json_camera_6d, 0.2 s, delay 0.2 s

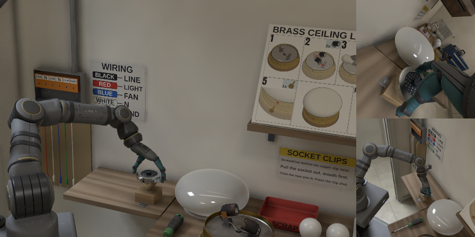R -96 188 1660, -4 95 32, 89 17 -41, 81, tips 12 -16 100, 17 94 101, 3 95 102. Base. Camera 800, 3 -95 -32
{"arm": {"position": [-0.096, 0.188, 1.660], "rotation": [0.447, -0.270, 0.853, 0.894, 0.174, -0.413], "gripper": 0.081, "thumb": [0.012, -0.016, 0.100], "index": [0.017, 0.094, 0.101], "middle": [0.003, 0.095, 0.102]}, "base": [0.000, 0.000, 0.000]}

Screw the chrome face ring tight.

{"arm": {"position": [-0.096, 0.185, 1.659], "rotation": [-0.104, -0.320, 0.942, 0.994, -0.002, 0.109], "gripper": 0.080, "thumb": [0.012, -0.007, 0.104], "index": [0.017, 0.085, 0.105], "middle": [0.003, 0.086, 0.105]}, "base": [0.000, 0.000, 0.000]}
